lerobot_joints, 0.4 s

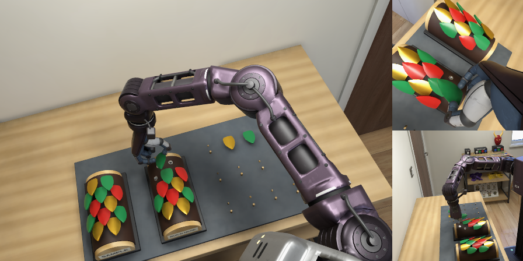R joints 105 19 -119 68 123 -74 -18, 524 -82 143, -42 -40 -82, 36 75 -55, 16, tips 14 19 91, 14 58 92, 5 37 55, -8 35 49, -18 34 44. Torso joints 680. Base. Camera 70 112 961, 46 -32 -83, -66 -75 -8
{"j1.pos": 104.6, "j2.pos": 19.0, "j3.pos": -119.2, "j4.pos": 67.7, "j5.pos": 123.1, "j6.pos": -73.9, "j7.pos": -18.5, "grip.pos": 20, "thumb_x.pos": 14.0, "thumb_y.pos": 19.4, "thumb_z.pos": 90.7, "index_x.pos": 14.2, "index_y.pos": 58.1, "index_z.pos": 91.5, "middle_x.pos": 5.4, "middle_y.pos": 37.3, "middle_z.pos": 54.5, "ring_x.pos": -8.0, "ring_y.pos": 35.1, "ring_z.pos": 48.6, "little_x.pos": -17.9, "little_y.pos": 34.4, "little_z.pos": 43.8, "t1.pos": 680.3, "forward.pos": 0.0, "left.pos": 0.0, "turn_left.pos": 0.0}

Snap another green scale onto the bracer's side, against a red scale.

{"j1.pos": 98.7, "j2.pos": 9.3, "j3.pos": -119.7, "j4.pos": 59.5, "j5.pos": 122.3, "j6.pos": -72.5, "j7.pos": -16.4, "grip.pos": 1, "thumb_x.pos": 13.6, "thumb_y.pos": 22.3, "thumb_z.pos": 89.0, "index_x.pos": 15.0, "index_y.pos": 53.1, "index_z.pos": 89.7, "middle_x.pos": 5.4, "middle_y.pos": 37.3, "middle_z.pos": 54.5, "ring_x.pos": -8.1, "ring_y.pos": 34.9, "ring_z.pos": 48.7, "little_x.pos": -17.5, "little_y.pos": 34.1, "little_z.pos": 44.0, "t1.pos": 681.2, "forward.pos": 0.1, "left.pos": 0.1, "turn_left.pos": 0.0}
